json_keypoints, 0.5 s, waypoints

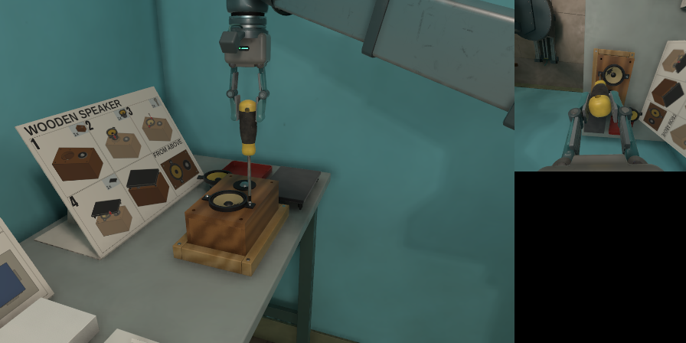R 702 -330 293, -1 8 -100, 99 14 0, 32. Base. Camera 438 286 466, 34 -85 -40, -93 -37 -1
{"arm": {"points": [703.5, -338.8, 412.3, 676.3, -333.3, 292.7, 728.0, -325.9, 292.6]}, "base": [0.0, 0.0, 0.000]}

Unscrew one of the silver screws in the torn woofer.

{"arm": {"points": [709.7, -335.3, 409.3, 689.2, -347.1, 289.7, 715.4, -312.7, 289.6]}, "base": [0.0, 0.6, 0.000]}
